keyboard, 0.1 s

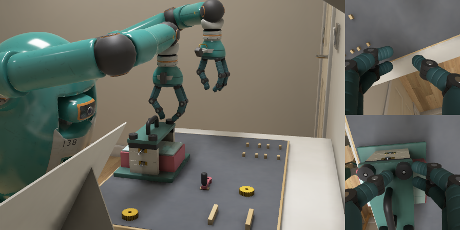R -18 334 1193, 0 100 0, 95 0 -32, 24, tips 0 -21 145, 12 20 146, -12 20 146. L 122 277 1324, 0 100 0, -73 0 69, 25, tips 0 22 146, 12 -20 147, -12 -21 147. Base. Camera 1285, -1 27 96, 100 2 0

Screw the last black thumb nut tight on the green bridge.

R> s1 q12 x1 L> x1
